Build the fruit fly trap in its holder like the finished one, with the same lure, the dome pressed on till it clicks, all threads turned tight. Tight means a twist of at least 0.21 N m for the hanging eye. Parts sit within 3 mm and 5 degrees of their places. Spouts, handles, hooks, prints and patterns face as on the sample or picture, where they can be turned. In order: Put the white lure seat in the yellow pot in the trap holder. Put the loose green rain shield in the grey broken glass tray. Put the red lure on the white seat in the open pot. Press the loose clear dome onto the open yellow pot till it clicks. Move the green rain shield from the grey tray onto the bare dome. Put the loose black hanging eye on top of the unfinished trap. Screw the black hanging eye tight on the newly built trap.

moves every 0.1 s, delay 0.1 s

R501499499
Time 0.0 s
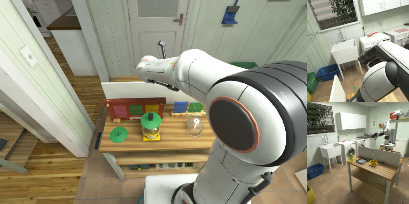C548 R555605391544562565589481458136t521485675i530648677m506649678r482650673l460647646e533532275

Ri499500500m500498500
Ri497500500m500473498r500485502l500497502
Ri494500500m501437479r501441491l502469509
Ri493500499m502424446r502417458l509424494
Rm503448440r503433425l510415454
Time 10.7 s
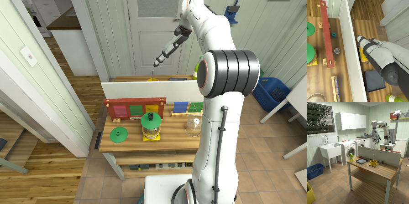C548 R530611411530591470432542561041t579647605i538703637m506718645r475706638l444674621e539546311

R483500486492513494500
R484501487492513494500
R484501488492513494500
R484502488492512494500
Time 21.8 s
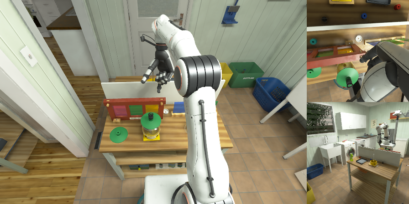C548 R498625394461560430551577538091t522491676i521645677m509562605r486557594l469555584e529555322

R508503503510490502500t499512500i500488500
R509503503512489502500t499511500i500488500
R510503503513488502500t500512500i500488500
R510504503513488502500t500512500i500487500
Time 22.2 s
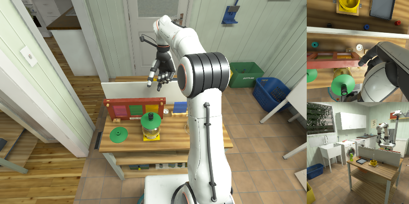C548 R502628396470569434541572556066t521507677i521628678m509562605r486557594l469555584e530551317

R510504503513488502500t500510500i500488500
R510504502513488502500t500509500i500488500
R510504502513488501500t500509500i500488500
R510504502513489501500t500509500i500489500
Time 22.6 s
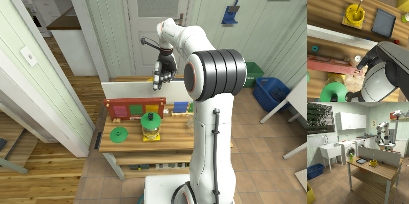C548 R507631399481581444524559577042t521522677i521610678m509562605r486557594l469555584e532543307

R510504502513489502500t500508500i500495500
R511504502513488502500t500503500i500497500
R511504502512488502500t500500499i500498500
R511504502512489502500t500503499i500493499m500500498r500500498l501500499
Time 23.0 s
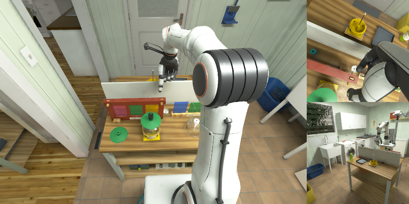C548 R512634401488589457507544589033t521528677i522604678m509562605r486557594l469555584e535539299

R511504502513489502500t500501500i500499500m500501500r499500500l501500500
R511505501513488503500t500505500i500497500m500500499r500500499l500500499
R510505501512488503500t500499500i499502500m500500502r500500501l500500501
R511506501512488502500t500499500
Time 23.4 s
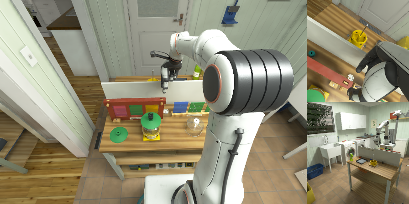C548 R516636403491595470491529595028t521532676i522602678m509562604r486557593l470555584e537537294

R511505501512488502500
R512508502512488503500
R511512502512489503500
R510519502511490502500
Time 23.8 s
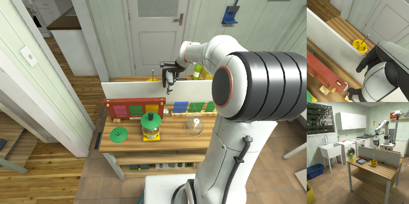C548 R520640405492599485472512595031t521530676i521603678m509562606r486557594l470555585e539535289

R509527503510491502500
R507534504507494502500
R504537504503497501500
R501538504
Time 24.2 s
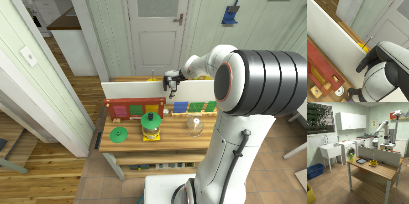C548 R524654408491600497461500592031t521530676i521603678m509562606r486557594l470555585e541537295

R500538503
R500537502
R500534502
R500531501
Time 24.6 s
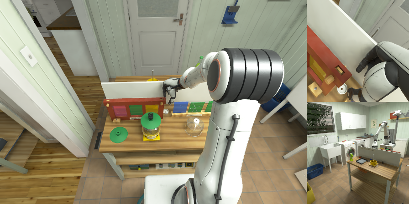C548 R524669410491600496461500592031t521530676i521603678m509562606r486557594l470555585e542541302

R500528500
R499526499
R500526499
R500523499
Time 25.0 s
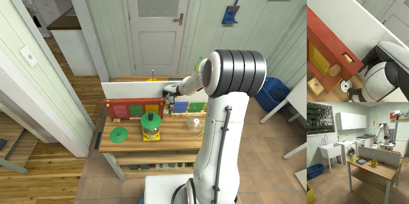C548 R524682410491600496461500592031t521530676i521603678m509562606r486557594l470555585e543546311

R500520499
R500514500
hold
hold
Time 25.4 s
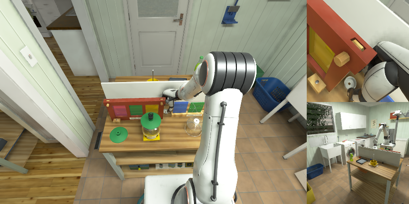C548 R524690411491600496461500592031t521530676i521603678m509562606r486557594l470555585e543550316

hold
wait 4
R499499500
hold
hold
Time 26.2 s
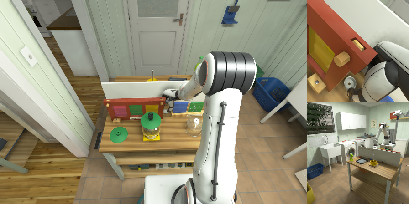C548 R523690411491600497461499592031t521530676i521603678m509562606r486557594l470555585e543550316

hold
R501504499500500501500
R501510499
R501514499500501502500
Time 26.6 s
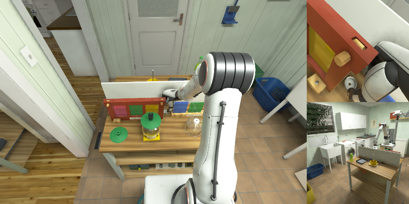C548 R523691411490599496461499592031t521530676i521603678m509562606r486557594l470555585e543550317

R501515499500501502500
R501513499500501502500
R500510499
R500507499500500500500
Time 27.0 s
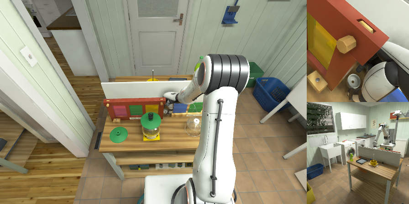C548 R524698411488599496462499593031t521530676i521603678m509562606r486557594l470555585e544554321

R500506499
hold
hold
hold
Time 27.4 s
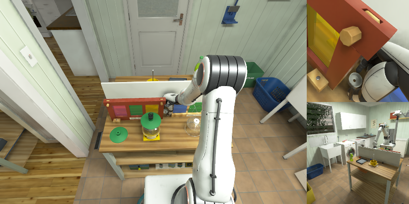C548 R524700411488599496462499593031t521530676i521603678m509562606r486557594l470555585e544555323

Rt500502500i500498500
Rt500505500i500496500
hold
Rt500504500i500496500
Rt500503500i500496500
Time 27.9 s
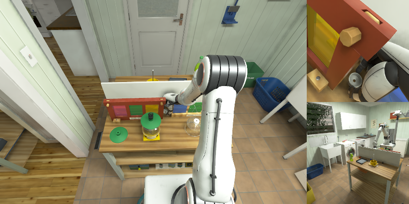C548 R523700411488599496462499593025t521535676i521600678m509561606r486557594l470555585e544555323

Rt500503500i500496500
Rt500499500i500499500
Rt500502499i500497499m500500499r500500499l500500499
Rt500505499i500495499m500500495r500500496l501500496
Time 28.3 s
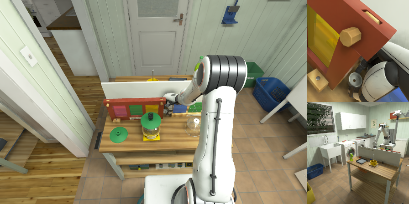C548 R523700411488599496462499593023t521535676i522598678m509561605r486557594l470555585e544555323

Ri500496499
Rm500500495r500500496l501501496
Ri501496499m500500495r500500496l501501496
Rr500500496
